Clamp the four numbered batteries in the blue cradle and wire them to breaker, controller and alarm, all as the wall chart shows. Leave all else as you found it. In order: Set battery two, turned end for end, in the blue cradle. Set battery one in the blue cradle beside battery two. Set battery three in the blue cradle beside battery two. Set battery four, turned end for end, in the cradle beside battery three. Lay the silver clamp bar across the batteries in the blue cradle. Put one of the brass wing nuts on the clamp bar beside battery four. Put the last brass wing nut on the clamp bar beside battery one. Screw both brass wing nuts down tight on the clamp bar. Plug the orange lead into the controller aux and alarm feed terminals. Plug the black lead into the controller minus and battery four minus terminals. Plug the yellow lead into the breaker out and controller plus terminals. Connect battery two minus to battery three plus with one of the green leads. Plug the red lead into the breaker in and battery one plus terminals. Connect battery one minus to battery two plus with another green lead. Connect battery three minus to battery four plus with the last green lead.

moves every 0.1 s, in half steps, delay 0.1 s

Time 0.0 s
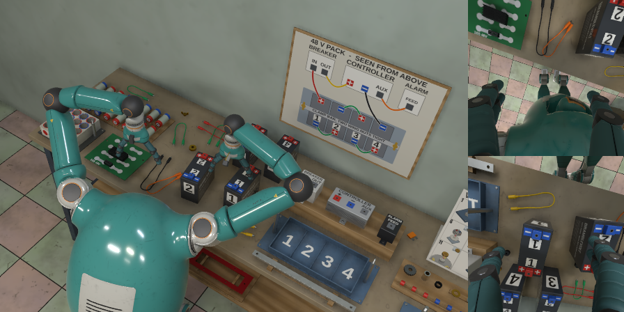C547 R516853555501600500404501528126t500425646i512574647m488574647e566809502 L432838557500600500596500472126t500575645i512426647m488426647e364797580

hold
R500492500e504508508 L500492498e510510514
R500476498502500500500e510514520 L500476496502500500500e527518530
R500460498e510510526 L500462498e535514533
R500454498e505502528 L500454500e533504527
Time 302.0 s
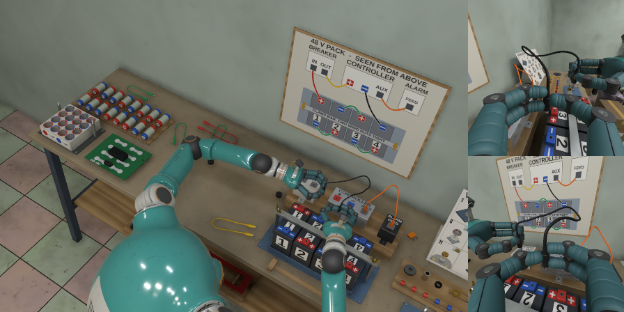C547 R604834503526511596597499474003t500488627i512508630m488509630e581862382 L595834522592513464464501407003t500512629i512494630m488491632e479849580

R536516491500496500500 L542516515502496500500
R558526485498494500500 L564524523500494500500
R572530481496492500500e502480482 L579528529500492500500
R578532479496490498500 L585532530500492502500
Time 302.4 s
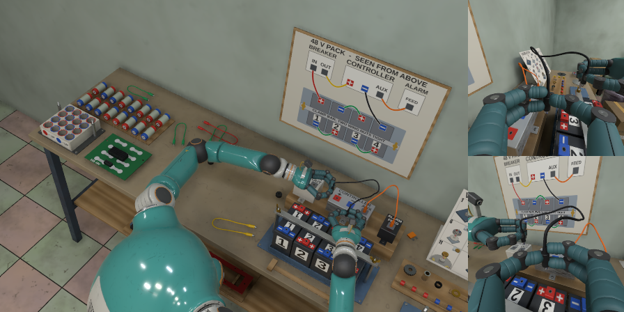C547 R613838501522512597597498478003t500488627i512508630m488509630e582860379 L605838526594513467467501406003t500512629i512494630m488491632e484851577

R574536481498490498500 L585532530500492502500
R562542485500492500500 L579538531500492502500
R550552487498494500500 L571548527502492502500
R530554491 L546556519
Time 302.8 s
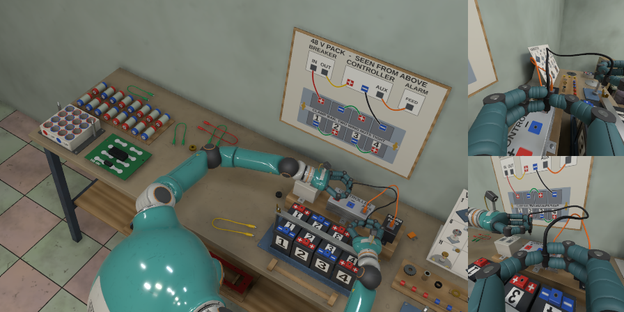C547 R628847497516514598599498484003t500488627i512508630m488509630e581862380 L623846533595515472472501404003t500512629i512494630m488491632e496851571

R512550498 L522558510500498500500
R502544500 L506554504
R500534500 L502542500
R500520500 L500524500
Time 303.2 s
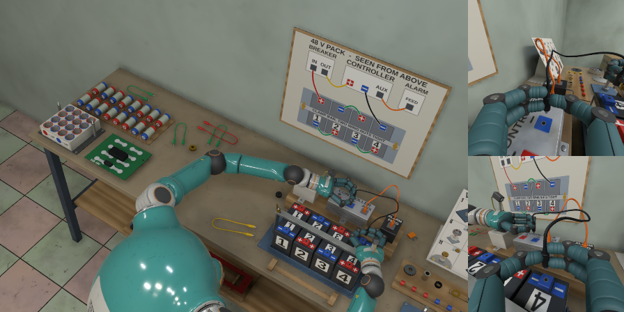C547 R631858496515514598599497485003t500488627i512508630m488509630e579868382 L628858535595515474473501404003t500512629i512494630m488491632e500855567

hold
hold
hold
hold
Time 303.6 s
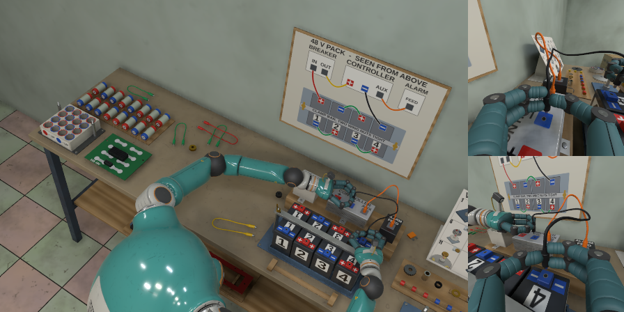C547 R631859496515514598599497485003t500488627i512508630m488509630e579870382 L628860535595515474474501404003t500512629i512494630m488491632e500857567

hold
hold
R498508502494500500500 L502506502502498504500
R498518502488500500500 L504514506504498506500
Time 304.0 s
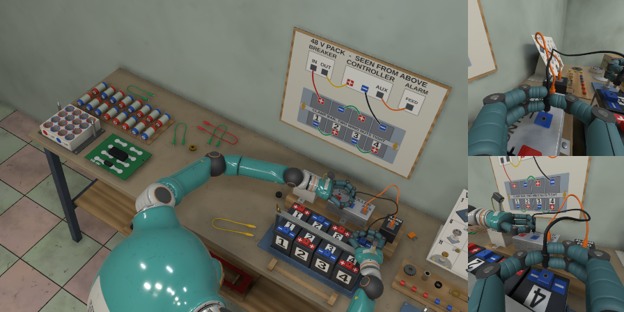C547 R631859496515515598599497485003t500488627i512508630m488509630e579870382 L628860535595515474474501404003t500512629i512494630m488491632e500857567

R500516502 L504514504504500504500
R500514502 L502512502
R500516500 L500512500
R500518500 L498518500
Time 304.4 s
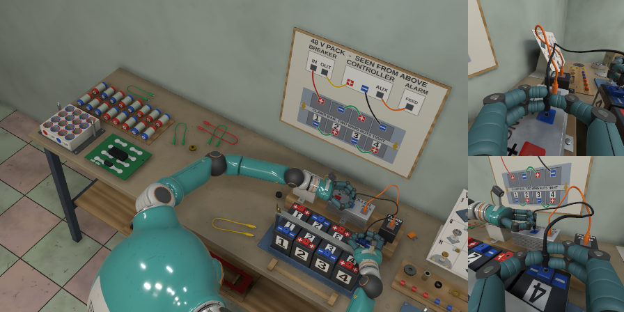C547 R631863497515519597599497485003t500488627i512508630m488509630e579869382 L629863536595518475474502403003t500512629i512494630m488491632e500856567

R500520500 L500520500
R500524500 L500526500
R500530500498500502500 L500532500
R500536502 L500536502
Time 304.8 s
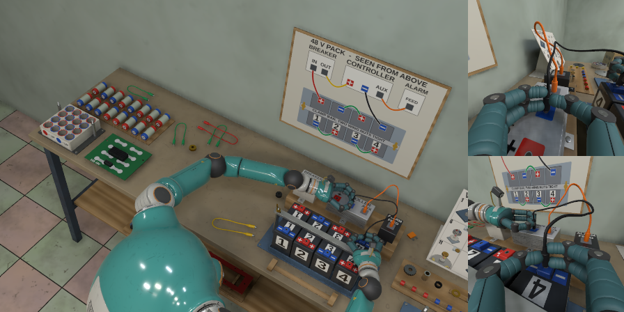C547 R631865496516518597599496485003t500488627i512508630m488510630e578870382 L629865535595517475474503404002t500512629i512494630m488491632e500858566

R500536502 L500542502
R502540502 L502546502
hold
R500538502 L502536500
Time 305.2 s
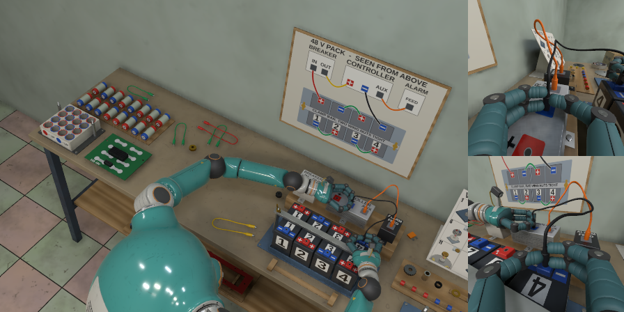C547 R631866496516519597599495485003t500488627i512508630m488510630e578871383 L628866535595516475474503403003t500512629i512494630m488491632e500859566

R500530502 L502528500
R500518502 L502518500
R500510502 L502510500
R500504500 L502502500e500490504
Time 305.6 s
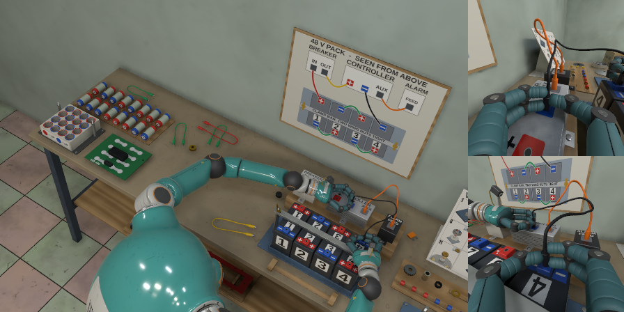C547 R631866496516520597599496485003t500488627i512508630m488510630e579870382 L628866535595517475474503403003t500512629i512494630m488491632e500859566

R500502500
L502502500
hold
hold
Rt500518487i500482489m500483489 Lt500479485i500516489m500521486
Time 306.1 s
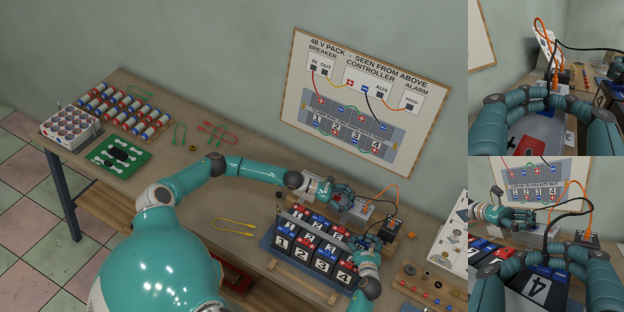C547 R631866496516520597599497485003t500488627i512508630m488510630e579870382 L629866536595518475474502403003t500512629i512494630m488491632e500857567

Rt500508495i500494495m500493495 Lt500490493i500505495m500509492
Rt500495501i500507499m500506499 Lt500504499i500491500m500494498
Rt500490503i500512500m500510500 L502502500t500509501i500487501m500489499
Rt500489503i500513500m500511500 Lt500510501i500486501m500488499
Rt500492502i500509501m500509501 Lt500508501i500491501m500491500
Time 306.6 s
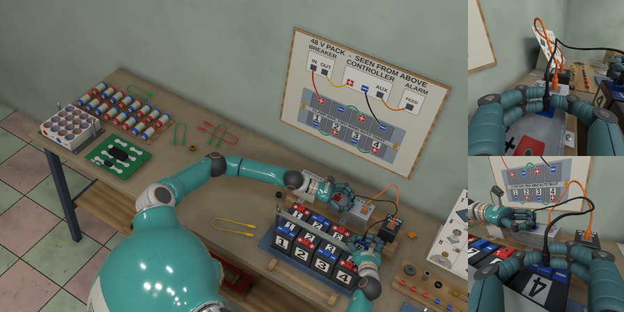C547 R631866496515520597599497485012t500485628i512513630m488514629e579870382 L629866535595518475474503403011t500515628i512488630m488487630e500857567

Rt500498500i500503501m500507501 L500500500t500503500i500497500m500497500
Lt500499500
Ri500499500m500502501 Lt500499500
hold
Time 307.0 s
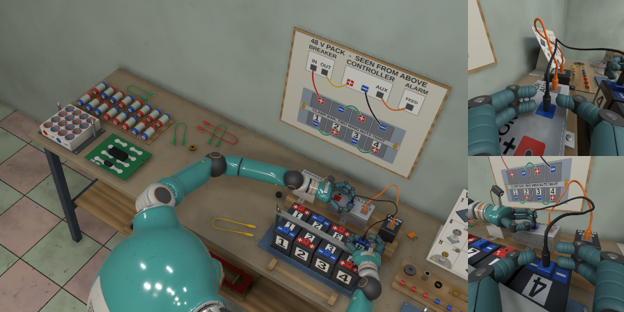C547 R631866496515520597599497485027t500478630i512521631m488523631e579870382 L629866536595518475474503403025t500522629i512479631m488479630e500857567

Rm500499500
R500500500m500498500
Rm500497500 L500500500
hold
R500500496m500498500 L496500502
R500498492m500498500 L492498502
